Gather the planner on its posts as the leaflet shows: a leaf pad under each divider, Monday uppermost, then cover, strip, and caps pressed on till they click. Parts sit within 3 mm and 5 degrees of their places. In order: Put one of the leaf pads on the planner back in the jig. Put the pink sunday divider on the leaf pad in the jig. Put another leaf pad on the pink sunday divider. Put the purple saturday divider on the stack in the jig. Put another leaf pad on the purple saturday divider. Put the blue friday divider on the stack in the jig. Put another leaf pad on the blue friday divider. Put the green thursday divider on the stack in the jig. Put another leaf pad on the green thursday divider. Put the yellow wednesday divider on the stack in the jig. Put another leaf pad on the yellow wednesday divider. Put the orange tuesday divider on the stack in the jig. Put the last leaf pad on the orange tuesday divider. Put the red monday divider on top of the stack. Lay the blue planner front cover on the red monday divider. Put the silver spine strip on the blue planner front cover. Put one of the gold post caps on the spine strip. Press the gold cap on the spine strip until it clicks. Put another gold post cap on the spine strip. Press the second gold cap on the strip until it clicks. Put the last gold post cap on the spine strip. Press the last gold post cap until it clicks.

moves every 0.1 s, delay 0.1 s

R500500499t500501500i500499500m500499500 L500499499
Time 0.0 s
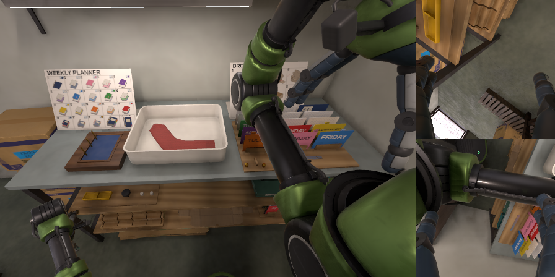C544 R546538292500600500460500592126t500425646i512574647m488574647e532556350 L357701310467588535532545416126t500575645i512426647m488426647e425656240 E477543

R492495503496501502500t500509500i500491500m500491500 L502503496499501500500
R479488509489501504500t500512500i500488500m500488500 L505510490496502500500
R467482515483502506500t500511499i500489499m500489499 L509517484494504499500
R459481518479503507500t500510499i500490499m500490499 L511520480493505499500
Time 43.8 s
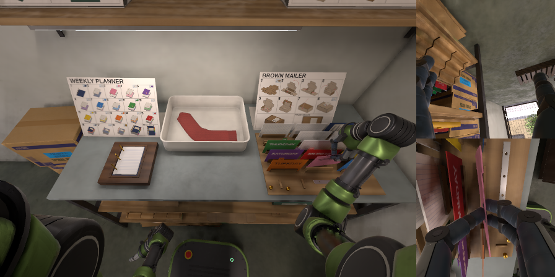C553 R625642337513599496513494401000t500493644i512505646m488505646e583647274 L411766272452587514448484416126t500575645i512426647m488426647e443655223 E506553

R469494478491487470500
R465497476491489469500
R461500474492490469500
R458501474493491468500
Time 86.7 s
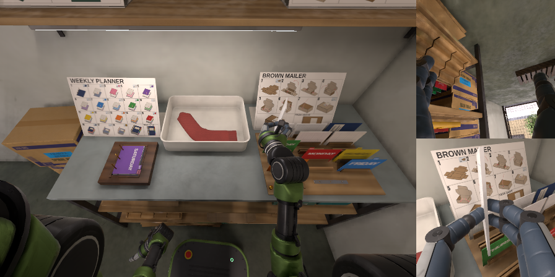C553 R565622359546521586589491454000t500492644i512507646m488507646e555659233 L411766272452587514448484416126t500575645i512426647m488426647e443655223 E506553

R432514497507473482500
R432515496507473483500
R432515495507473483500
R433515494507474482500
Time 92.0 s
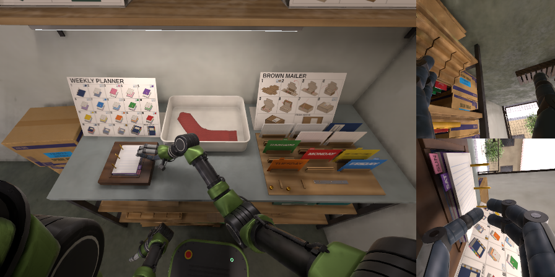C553 R428658349401511507489401501005t500488644i512511645m488510646e528646276 L412766272452587514448484416126t500575645i512426647m488426647e444655223 E506553

R565487497479521513500
R568489497478522514500
R570491497477522514500t500499500
R570492497478522514500
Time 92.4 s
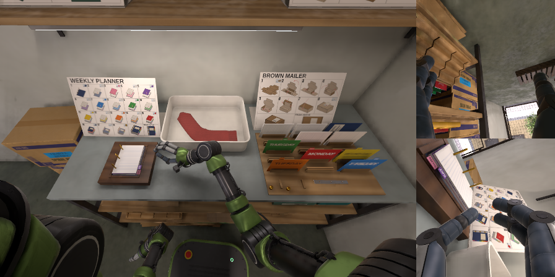C553 R449653349404501529506403525019t500481645i512518646m488518647e541654264 L412766272452587514448484416126t500575645i512426647m488426647e444655223 E506553

R570492497478522514500i500501500
R569492497478522515500
R569492497478522515500
R569492498478523515500
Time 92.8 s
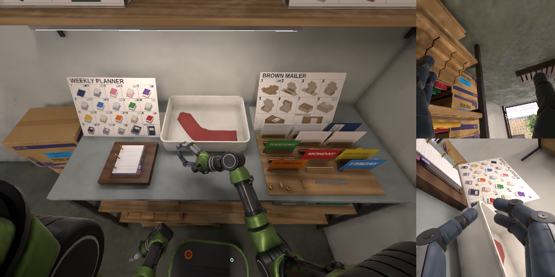C553 R472651349415498553530416544020t500481645i512518646m488518647e551658249 L411766272452587514448484416126t500575645i512426647m488426647e444655223 E506553

R568492498478523514500
R568493498478523514500
R567493497479523514500
R568493497479523515500
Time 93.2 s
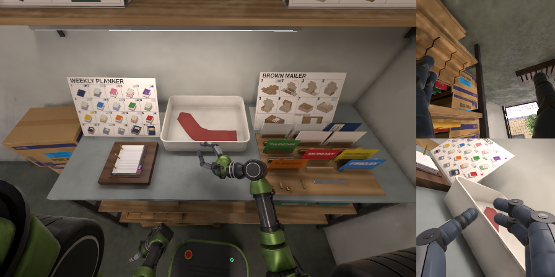C553 R496648349432502574556436553020t500481645i512519646m488518647e555659236 L411766272452587514448484416126t500575645i512426647m488426647e443655223 E506553

R568492497479523515500
R568492498479523515500
R567493498479524514500
R567493498480524514500
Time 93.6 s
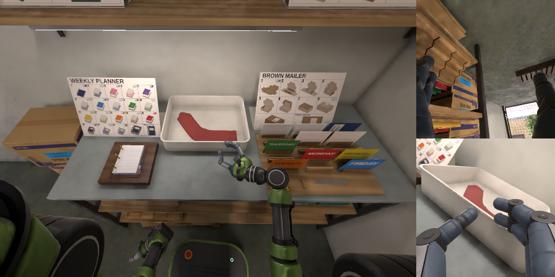C553 R519646348453512587578460548020t500481645i512519646m488518647e555658227 L411766272452587514448484416126t500575645i512426647m488426647e443655223 E506553

R568493497480524514500
R568493497480524515500
R568494497480525515500
R568494498480525514500
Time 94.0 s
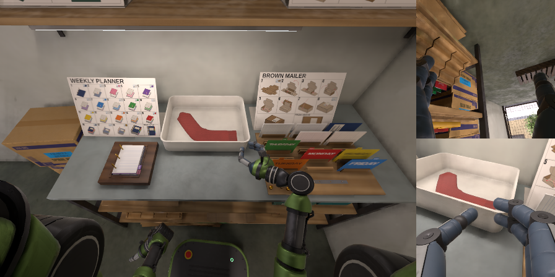C553 R542644347474528592594484531020t500481645i512519646m488518647e551658224 L411766272452587514448484416126t500575645i512426647m488426647e443655223 E506553

R568494498481525514500
R568494497481525514500
R567495497481526515500
R567496496482526515500
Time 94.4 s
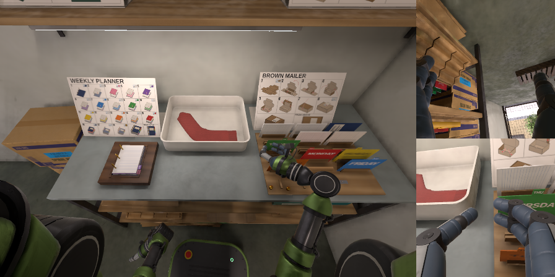C553 R565643346494546589600505505020t500481645i512519646m488518647e551658229 L411766272452587514448484416126t500575645i512426647m488426647e443655223 E506553

R567496496482527514500
R567497496482527514500
R566497496482527514500
R567497496483527514500
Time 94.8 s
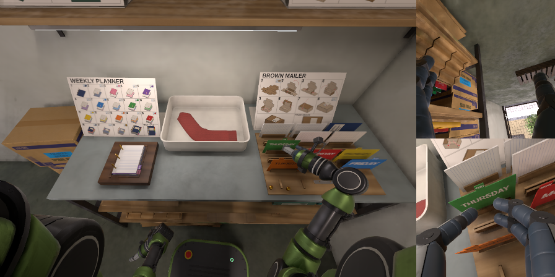C553 R588642344509564577594520472020t500481645i512519646m488518647e555659238 L411766272452587514448484416126t500575645i512426647m488426647e443655223 E506553

R567497495483527514500
R568497494482526514500
R569497494482526514500
R570496494482526514500
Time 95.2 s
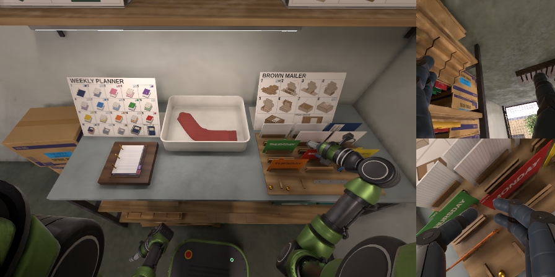C553 R611642342517580558577526441020t500481645i512519646m488518647e567657250 L411766272452587514448484416126t500575645i512426647m488426647e443655223 E506553

R570496494482526514500
R570496494482526514500
R570496494482525514500
R568498494482525515500
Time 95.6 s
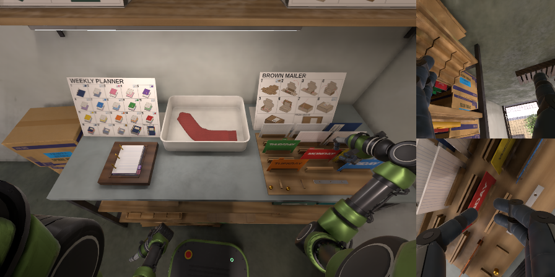C553 R635642340516593534551522417020t500481645i512519646m488518647e583651262 L411766272452587514448484416126t500575645i512426647m488426647e443655223 E506553

R564499495482525515500
R556503495483525515500
R547506496485525514500
R533510497487522513500
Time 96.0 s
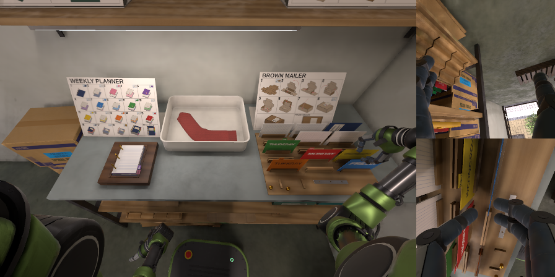C553 R656643338504599511521510403020t500481645i512519646m488518647e599640271 L411766272452587514448484416126t500575645i512426647m488426647e443655223 E506553

R521511498490519511500
R510508499494512507500
R503504499
R500500499499502500500
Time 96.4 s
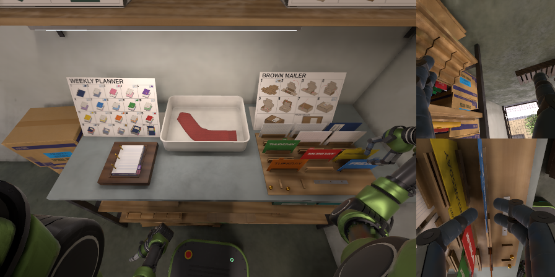C553 R663646337493600500501500400020t500481645i512519646m488518647e606634275 L411766272452587514448484416126t500575645i512426647m488426647e443655223 E506553

hold
hold
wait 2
R498499500
R497499500
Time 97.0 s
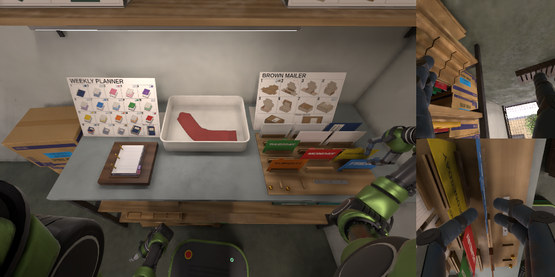C553 R663646337493600500500500400020t500481645i512519646m488518647e606634275 L411766272452587514448484416126t500575645i512426647m488426647e443655223 E506553

hold
hold
hold
R499507500501500500500t500503500i500496500m500496500
R500515500t500504500m500495500
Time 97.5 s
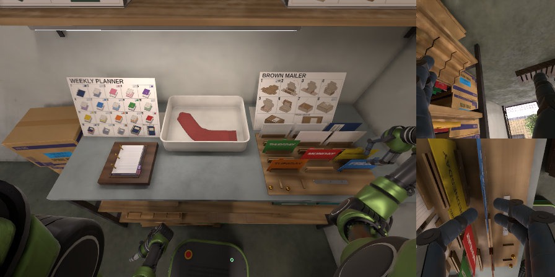C553 R662646337493600500500500400020t500481645i512519646m488518647e606634275 L411766272452587514448484416126t500575645i512426647m488426647e443655223 E506553

R500519500501500500500t500504500i500495500m500495500
R499516500t500504500i500495500m500495500
R499510499t500504500i500495500m500495500
R499505499t500504500i500495500m500495500
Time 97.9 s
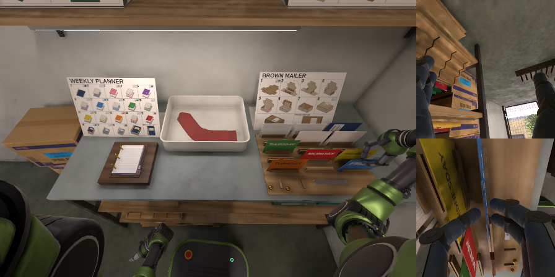C553 R663652338493600501500501400010t500485645i512513646m488513647e605635274 L411766272452587514448484416126t500575645i512426647m488426647e443655223 E506553

R499502499t500504500i500495500m500495500
R499499499t500504500i500495500m500495500
R499490499t500504500i500495500m500496500
R499479499500500499500t500500501i500499500m500499500
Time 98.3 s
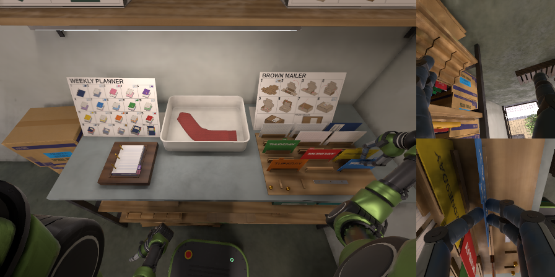C553 R663653338493600501500501400000t500490645i512508647m488507647e604636274 L411766272452587514448484416126t500575645i512426647m488426647e443655223 E506553

R498466499500500496500t500508496i500494497m500493496
R494457497499499492500t500517491i500487493m500486493
R482453490500495484500t500523486i500483490m500482490
R467454482502490477500t500521487i500483491m500483491
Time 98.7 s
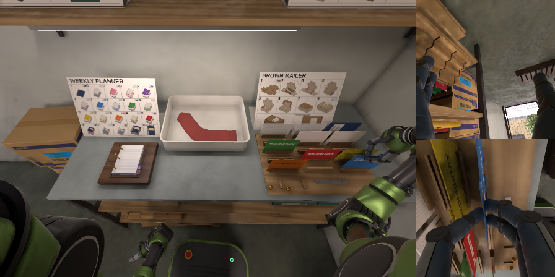C553 R662645338497600501500501400000t500492645i512506646m488505646e605634275 L411766272452587514448484416126t500575645i512426647m488426647e443655223 E506553

R452459476505485475500m500482491
R443465474507481477500t500520489
R437471477509478481500
R434475482510475485500
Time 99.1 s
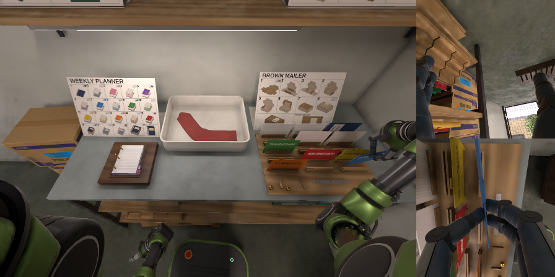C553 R650630331523597507515504401000t500493644i512505646m488505646e596641273 L411766272452587514448484416126t500575645i512426647m488426647e443655223 E506553

R433478492511471489500
R433481501511469492500
R434484509512468495500
R435486515512467496500
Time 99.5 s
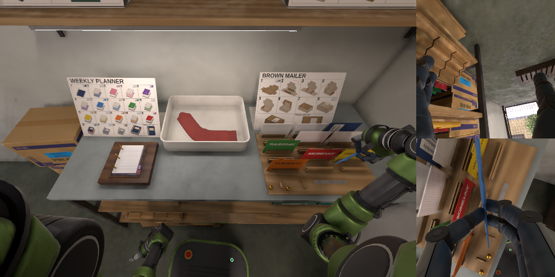C553 R629622328533590528545511411000t500493644i512505646m488505646e587648267 L411766272452587514448484416126t500575645i512426647m488426647e443655223 E506553

R437489520512467497500
R437492523512467497500
R437494525512467497500
R436496525512467496500
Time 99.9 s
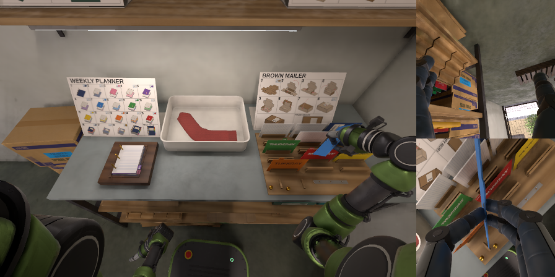C553 R607618335523584550575518436000t500493644i512505646m488505646e580651266 L411766272452587514448484416126t500575645i512426647m488426647e443655223 E506553

R435499524513468494500
R434502523514469492500
R432505520515470491500
R431507518516471490500
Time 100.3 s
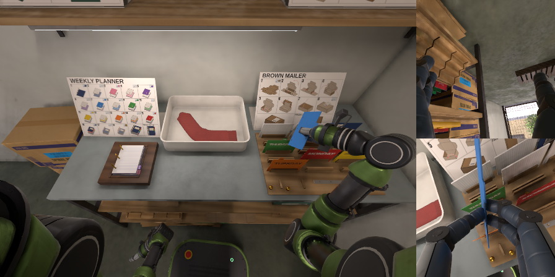C553 R586618344507574567594518470000t500493644i512505646m488505646e573653264 L411766272452587514448484416126t500575645i512426647m488426647e443655223 E506553

R431510514517472488500
R431512511518473487500
R431514509518474486500
R430515507518475486500
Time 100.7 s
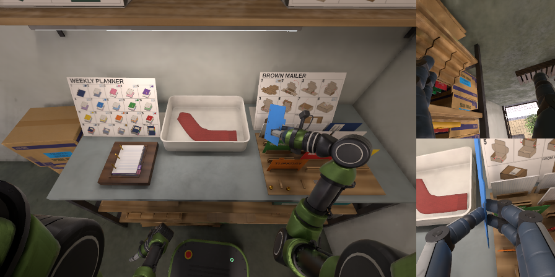C553 R563620350493561579600506504000t500493644i512505646m488505646e564656258 L411766272452587514448484416126t500575645i512426647m488426647e443655223 E506553

R430516505519476485500
R430516503520477485500
R431517502520477485500
R431517501520477485500
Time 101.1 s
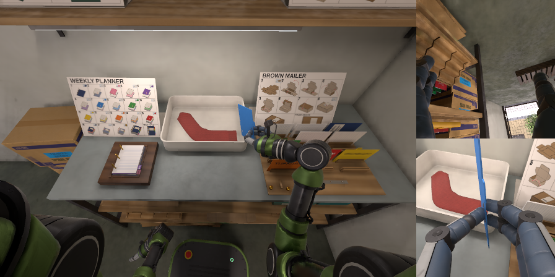C553 R539625352479545587594485530000t500493644i512505646m488505646e557658249 L411766272452587514448484416126t500575645i512426647m488426647e443655223 E506553

R431517501520477484500
R431516500520477484500
R431515500521477485500
R430514499521476485500
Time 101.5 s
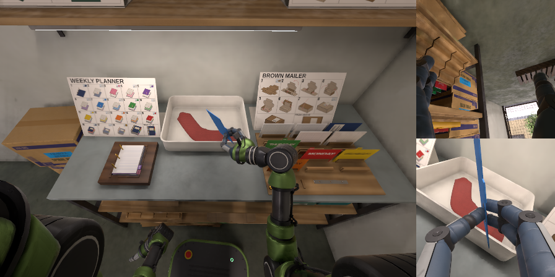C553 R516630353464530588579460546000t500493644i512505646m488505646e555658244 L411766272452587514448484416126t500575645i512426647m488426647e443655223 E506553

R430514499521476486500
R430513499520476486500
R431513499520476487500
R431512500520476488500
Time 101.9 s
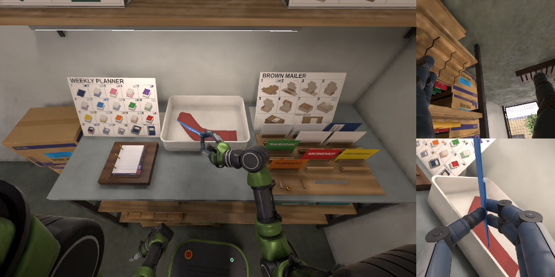C553 R492634353444517581557436552000t500493644i512505646m488505646e553658246 L411766272452587514448484416126t500575645i512426647m488426647e443655223 E506553

R430511500520476488500
R430511500520476489500
R430510500520477490500
R431511500520476491500
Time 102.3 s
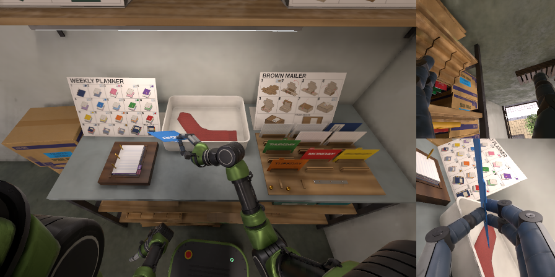C553 R468638353426509567533418547000t500493644i512505646m488505646e548657254 L411766272452587514448484416126t500575645i512426647m488426647e443655223 E506553

R431511501520476491500
R431512501519475491500
R432513502520475491500
R435514502520474492500
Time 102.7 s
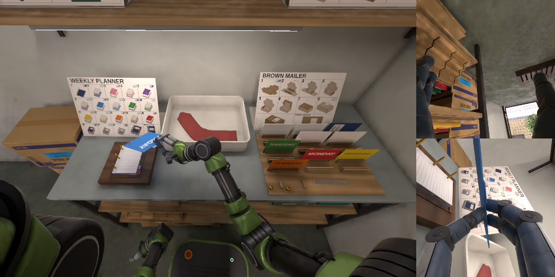C553 R445642353411504545512406533000t500493644i512505646m488505646e539653265 L412766272452587514448484416126t500575645i512426647m488426647e444655223 E506553

R443514502519474493500
R454515501518475494500
R468514501516478496500
R480513501513482497500
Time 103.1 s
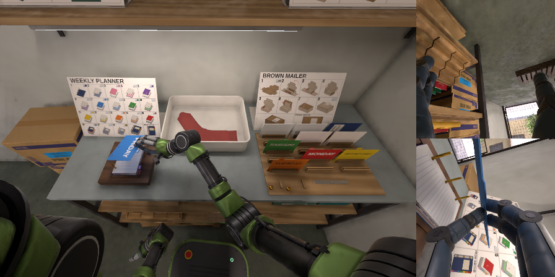C553 R424647353402505518497401513000t500493644i512505646m488505646e528646276 L412766272452587514448484416126t500575645i512426647m488426647e444655223 E506553

R491508501508489498500
hold
hold
hold
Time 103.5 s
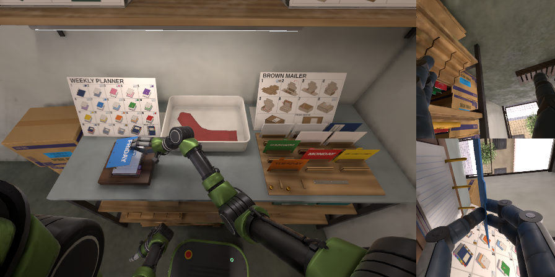C553 R419651353400507503493400500000t500493644i512505646m488505646e524641282 L412766272452587514448484416126t500575645i512426647m488426647e444655223 E506553

hold
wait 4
R502504498501501500500
R503510498502503500500
R503513498
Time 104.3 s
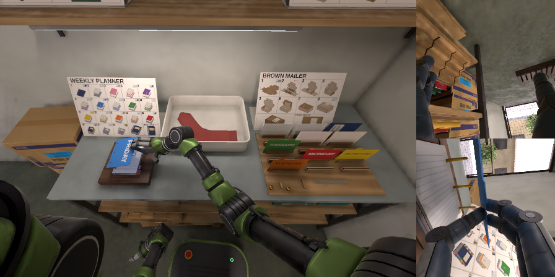C553 R419651353400507503493400500000t500493644i512505646m488505646e524641282 L412766272452587514448484416126t500575645i512426647m488426647e444655223 E506553

R502513498
R501515499501501500500
R501518499
R500516499501500494500
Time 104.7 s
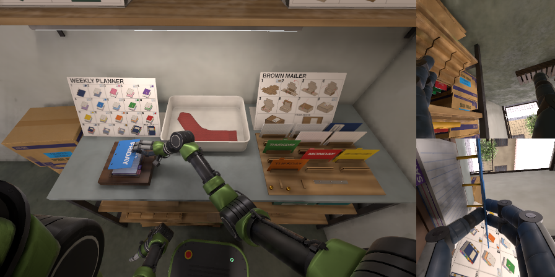C553 R419656353400507506493400498000t500493644i512505646m488505646e525643280 L412766272452587514448484416126t500575645i512426647m488426647e444655223 E506553

R500511499500500490500
R499504500500500490500
Rt500519490i500483491m500481490
hold
